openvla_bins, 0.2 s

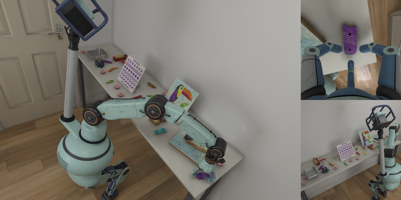R 283 417 1072, -15 76 63, -26 59 -77, 46, tips 0 -32 133, 27 15 133, -27 15 133. Base. Camera 981, 15 -76 -63

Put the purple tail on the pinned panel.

128 130 130 128 128 128 87 128 128 128 129 129 129 127 129 129 128 128 128
